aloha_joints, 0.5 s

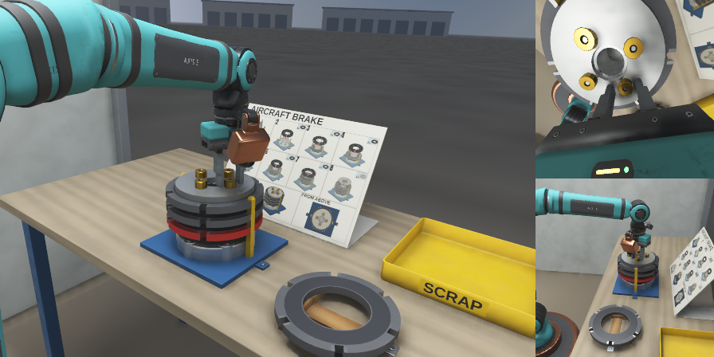R joints 10 -2 100 0 82 127, 628 -100 176, 0 0 -100, 68 -73 0, 36. Camera -147 -336 482, 92 18 -35, 21 -98 4
[0.173, -0.033, 1.748, -0.001, 1.428, 2.218, 0.32]

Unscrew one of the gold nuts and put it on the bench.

[0.173, -0.033, 1.752, -0.001, 1.424, 2.217, 0.00]
